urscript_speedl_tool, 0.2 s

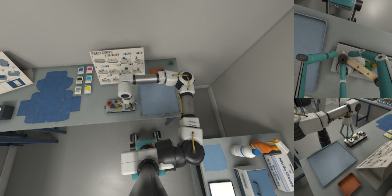R -128 909 284, 0 100 0, -99 0 17, 32, tips 0 -23 199, 19 11 199, -19 11 199. Base. Camera 1789, 0 93 36, 100 0 0

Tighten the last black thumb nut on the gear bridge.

speedl(in_tool([0.000, -0.002, -0.001, 0.00, 0.00, 0.00]), a=5)
rq_move(211)
set_thumb([0.000, 0.010, 0.000])
set_index([-0.010, -0.005, 0.000])
set_middle([0.011, -0.005, 0.000])
set_base([0.000, 0.000, 0.00])
